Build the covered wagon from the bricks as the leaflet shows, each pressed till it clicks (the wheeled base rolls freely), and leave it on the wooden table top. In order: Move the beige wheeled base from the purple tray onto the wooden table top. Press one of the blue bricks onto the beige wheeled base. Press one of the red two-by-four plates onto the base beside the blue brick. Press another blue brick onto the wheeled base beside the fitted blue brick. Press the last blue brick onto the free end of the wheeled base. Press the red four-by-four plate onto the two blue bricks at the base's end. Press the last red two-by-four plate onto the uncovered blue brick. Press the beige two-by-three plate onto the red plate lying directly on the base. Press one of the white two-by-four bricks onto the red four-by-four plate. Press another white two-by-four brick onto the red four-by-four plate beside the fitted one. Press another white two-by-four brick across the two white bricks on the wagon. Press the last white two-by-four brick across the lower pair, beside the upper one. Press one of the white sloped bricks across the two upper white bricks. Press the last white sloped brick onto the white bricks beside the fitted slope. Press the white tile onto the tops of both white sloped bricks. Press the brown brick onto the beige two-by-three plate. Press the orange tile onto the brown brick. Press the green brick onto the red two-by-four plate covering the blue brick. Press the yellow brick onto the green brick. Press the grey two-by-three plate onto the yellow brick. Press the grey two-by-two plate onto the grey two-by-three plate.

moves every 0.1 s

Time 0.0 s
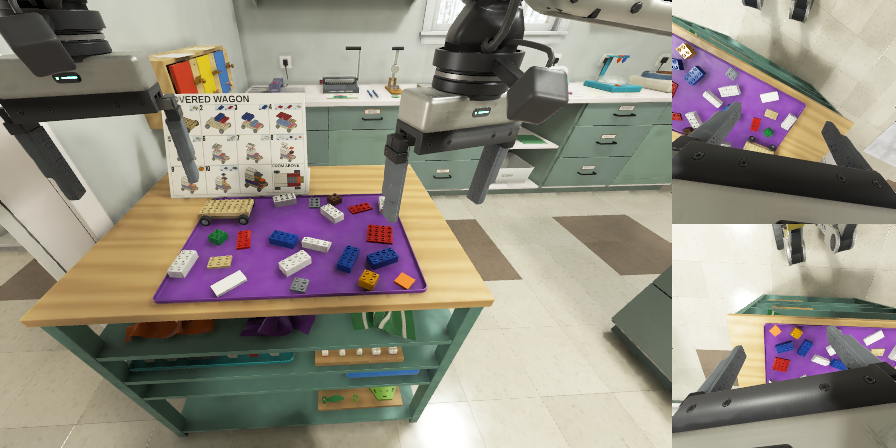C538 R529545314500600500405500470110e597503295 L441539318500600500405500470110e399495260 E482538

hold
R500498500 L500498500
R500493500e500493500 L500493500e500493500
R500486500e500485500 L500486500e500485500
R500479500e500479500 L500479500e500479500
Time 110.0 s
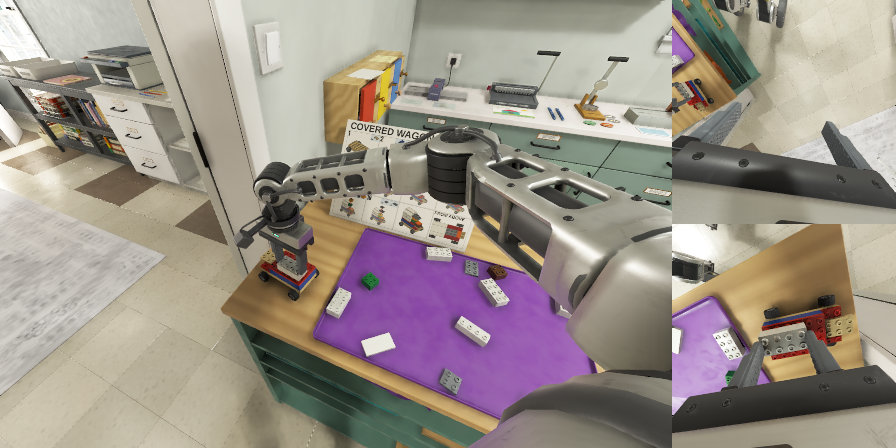C543 R474617345501600500418501557056e540543325 L399537273500600500408500461110e375507210 E476542

R500501499501500501500
R500502498
R500504499
R500504500
R500504500
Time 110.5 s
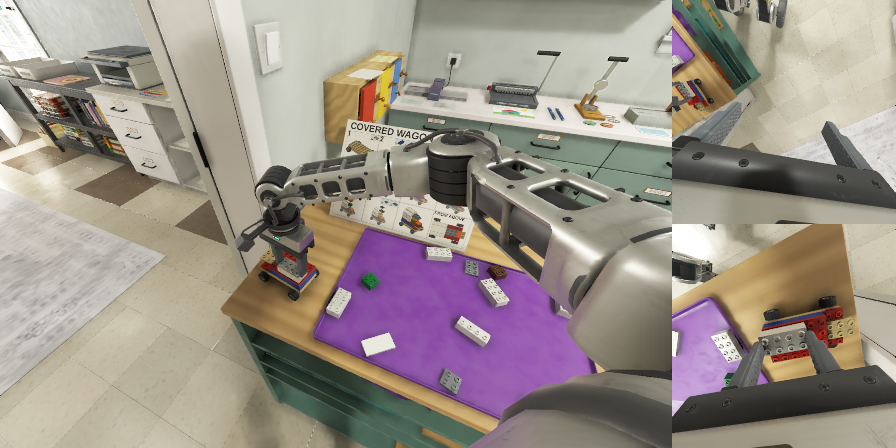C543 R474619344500600501418499557056e541544325 L399537273500600500408500461110e375507210 E476542

R500504500
R500506499
R502510498499500500500
R503514497e497504500
R503517496498500499500
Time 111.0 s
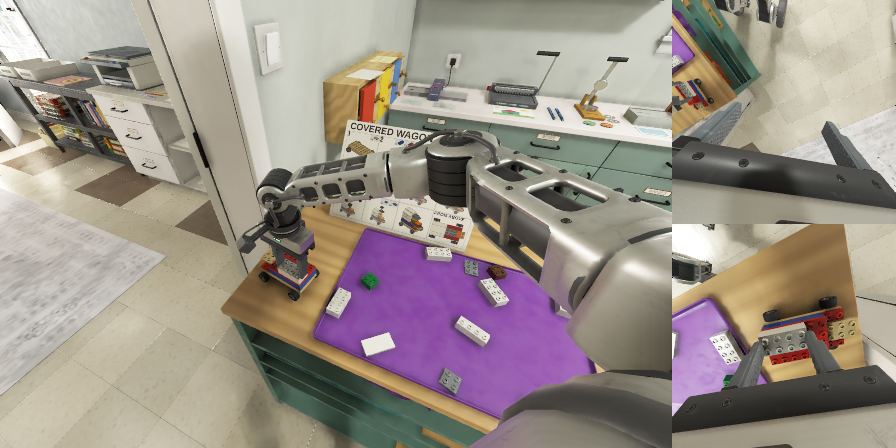C543 R474620344499600501417499556056e540544325 L399537273500600500408500461110e374507210 E476542

R503519496
R503521496499500499500
hold
R504521495
hold
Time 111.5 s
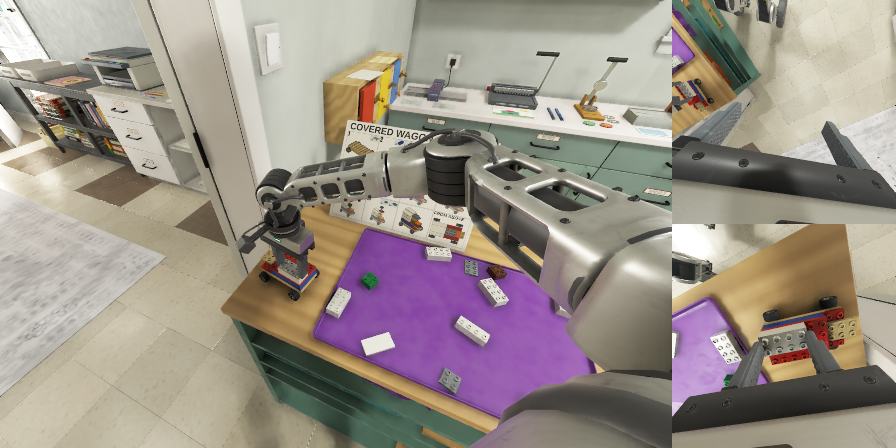C542 R474620345500600501418500557056e540544326 L399537273500600500408500461110e374507211 E476542

hold
hold
R501511498499500500500
R500502500500500500511
R499500500500500501500
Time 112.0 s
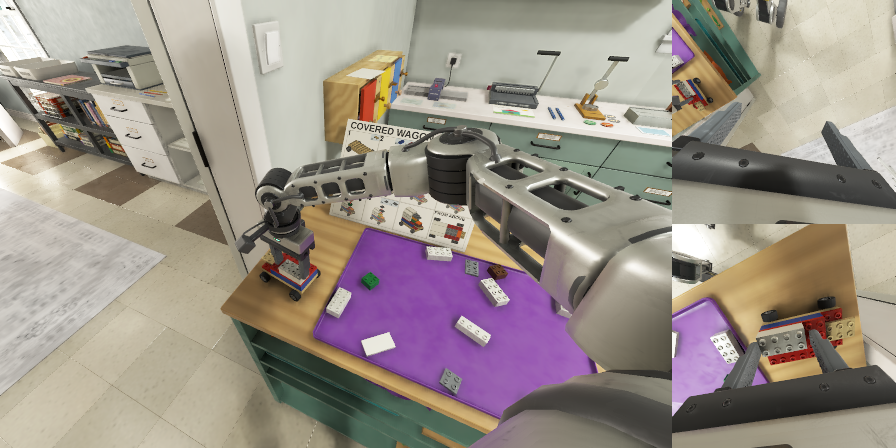C543 R474620344500600501417500556067e540543325 L399537273500600500408500461110e375507210 E476542

R500500500
hold
R500498500
R500486500
R504473500500500500494
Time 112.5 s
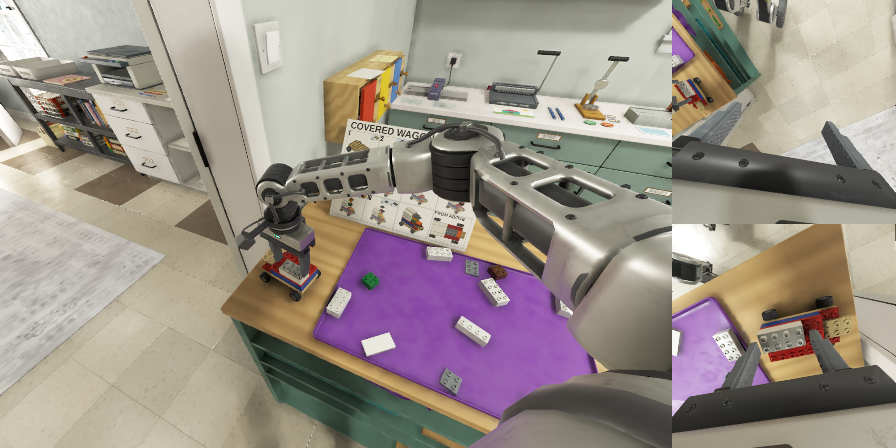C543 R474616344499600501418499557067e541542325 L399537273500600500408500461110e375507210 E476542

R520471499500503500500
R538478499500507500500
R550490498500509500500
R554501498500509500500
R555508498499510499500
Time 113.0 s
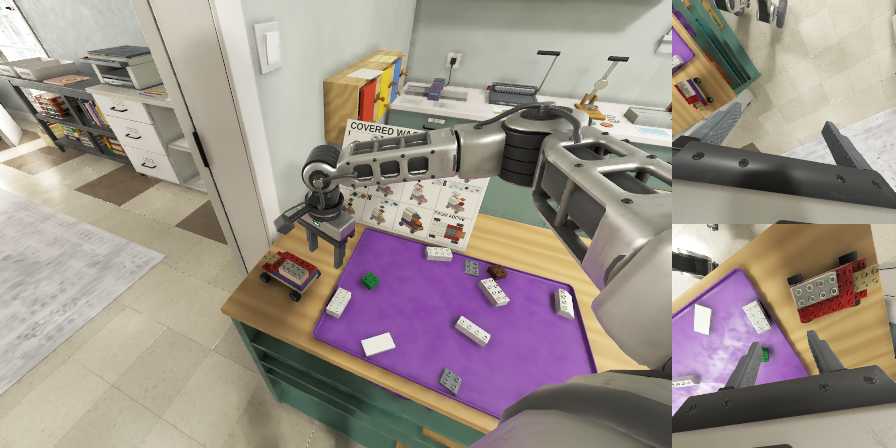C543 R494609343499600501425498566061e562537325 L399537273500600500408500461110e375507210 E476542

R555510498499510499500
R555510497499510500500
R555510498500510500500
R555510498500510499500
R554509498500509499500e539497476
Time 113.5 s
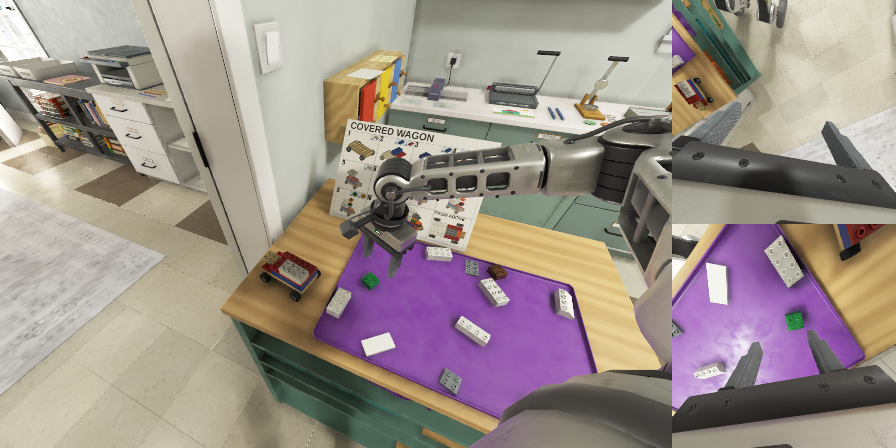C543 R523614341500600501438499579061e587537315 L399537273500600500408500461110e375507210 E476542

R554509497499509500500e537494474
R555510498499510500500
R555510498500510500500
R555509498500510499500
R555509498500510499500
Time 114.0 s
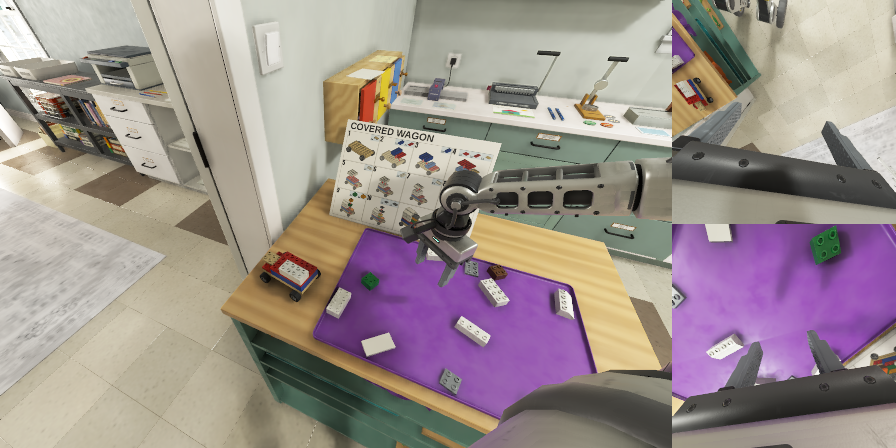C543 R553619339500600500453500589061e605535299 L399537273500600500408500461110e375507210 E476542

R554510498500510500500
R555510498500510500500
R555509498500509500500
R553510498500509500500
R550512498500510499500
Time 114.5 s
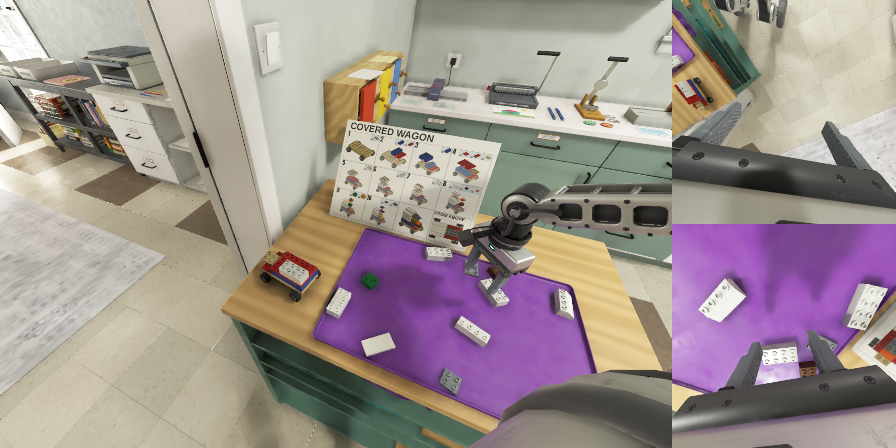C543 R582624338499600500470499595061e615533284 L399537273500600500408500461110e375507210 E476542

R539513498500509499500
R526513499500506500500
R513508500500503500500
R504503500
hold
R500500500
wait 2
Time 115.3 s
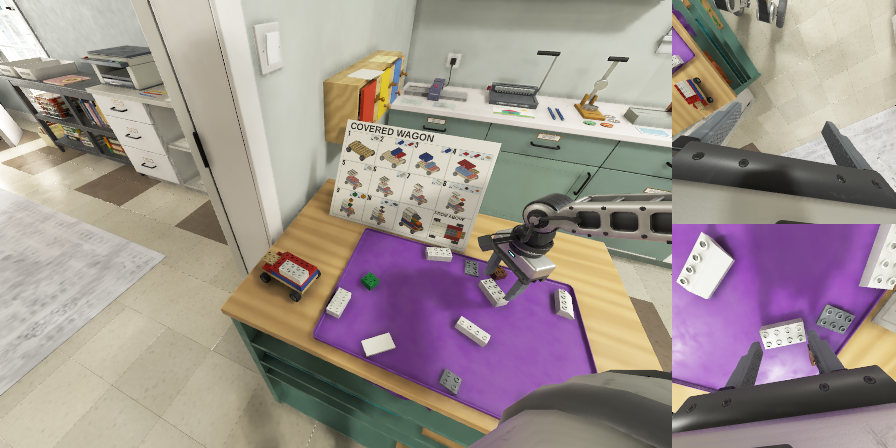C543 R594629337500600500479500598061e616533282 L399537273500600500408500461110e375507210 E476542

R499505500
R499510499
R499510499
R500507500
R500505500
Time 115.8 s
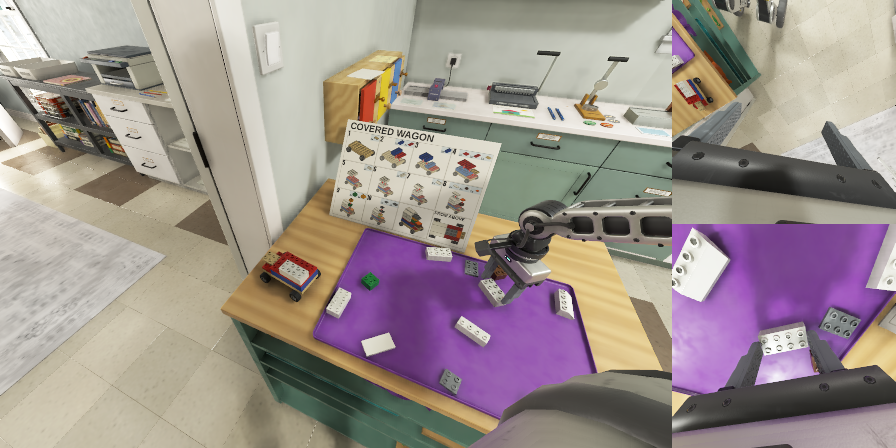C543 R594633337500600500479500598061e615534283 L399537273500600500408500461110e375507210 E476542

R500503500
hold
hold
R500500500500501500460
R500500500500501500460
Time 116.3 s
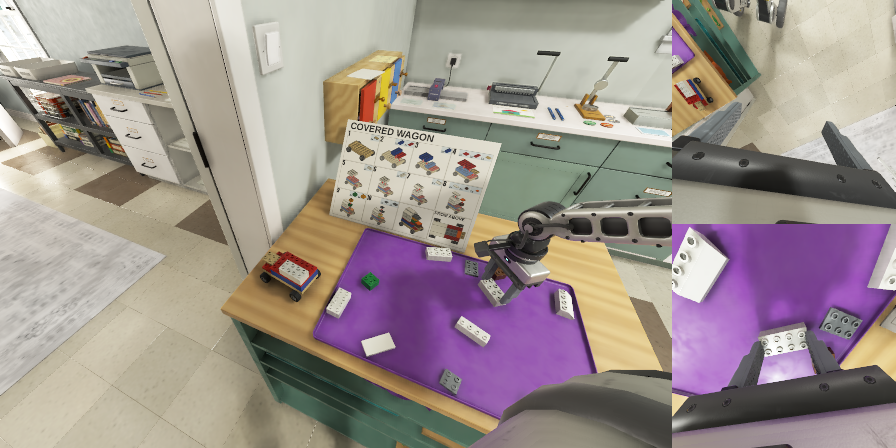C543 R594634337500600500480500598056e615534284 L399537273500600500408500461110e375507210 E476542

R500500500500500500490
R500500500500500500490
R498499500500499500490
R488493501500497500500
R475487503500494500500
R461486505500492500500
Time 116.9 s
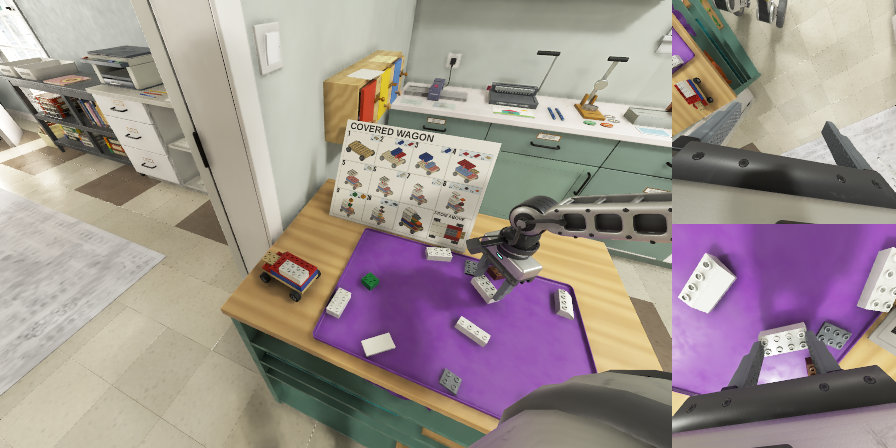C543 R587630338500600500474500597056e615534284 L399537273500600500408500461110e375507210 E476542

R451487506500490500500
R445489506500490500500
R444490506499490500500e482503529
R445490506499490500500
R445490507500490500500
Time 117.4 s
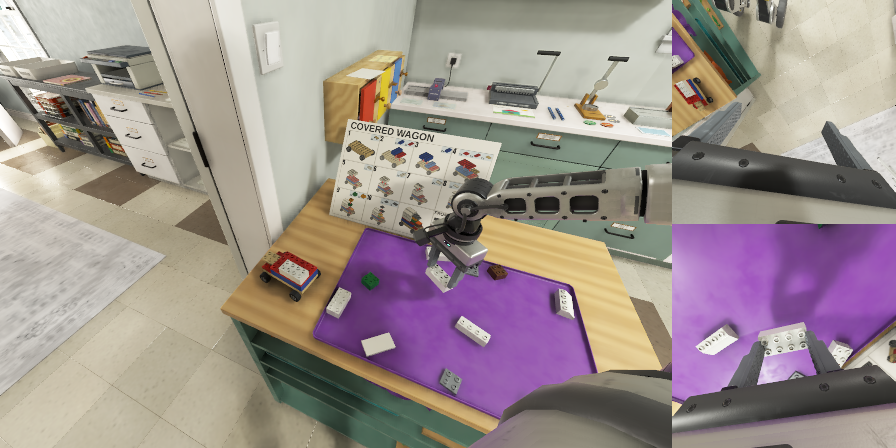C543 R558624341500600500457501590056e607536297 L399537273500600500408500461110e375507210 E476542

R445491506500490500500
R445491507500490501500
R445490507500490501500
R445490506500490500500
R445490506501490500500
